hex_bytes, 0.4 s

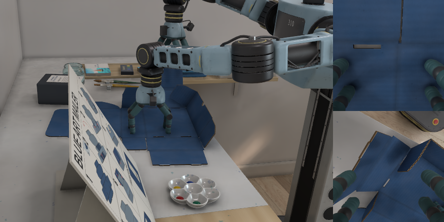R 34 327 1249, 1 100 -4, 66 -3 -75, 74, tips 19 -45 131, 19 45 131, -19 46 131, -19 -45 131. L -29 470 1013, 0 100 0, -99 0 -11, 88, tips 18 50 132, 19 -54 131, -19 -51 131, -19 55 131. Base. Camera 486, 2 38 92, 100 -5 0

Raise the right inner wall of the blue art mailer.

7CBAFD8DD83B82A1BF5658008008008008008008008008008007EF7FC80380480380080080016A7FF8257F78008008008007DD7FB8007E7800800800800
